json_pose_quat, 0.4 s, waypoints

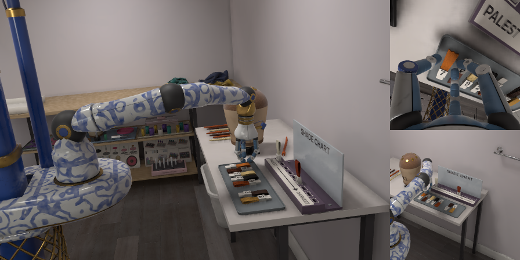R 679 83 44, -3 5 -100, -16 -99 -4, 25, tips 0 -38 147, 10 6 147, -10 6 147. Camera 229 -1185 578, 19 94 -29, 97 -22 -8
{"arm": {"position": [0.679, 0.083, 0.044], "rotation": [0.022, -0.996, 0.080, 0.014], "gripper": 0.025, "thumb": [0.000, -0.038, 0.147], "index": [0.010, 0.006, 0.147], "middle": [-0.010, 0.006, 0.147]}}

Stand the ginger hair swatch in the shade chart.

{"arm": {"position": [0.679, 0.083, 0.023], "rotation": [0.021, -0.997, 0.076, 0.014]}}
